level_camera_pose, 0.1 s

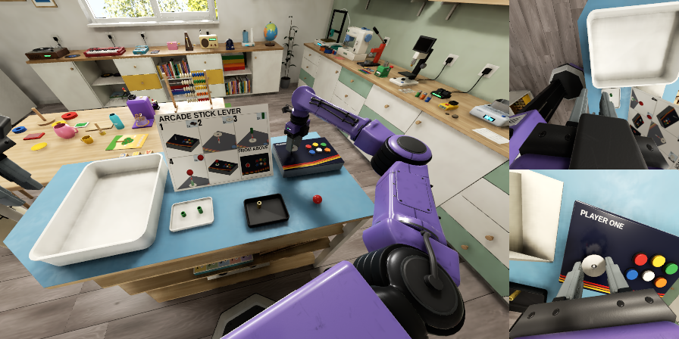R 169 474 584, 0 100 0, 77 0 63, 41. L -425 252 180, 0 100 0, 5 0 100, 25. Head -26 47. Camera 574, 0 73 68, 100 0 0
R542619396500600500577500563041 L394563295500600500505500600025 E500500

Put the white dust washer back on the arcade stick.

R542619396500600500577500563037
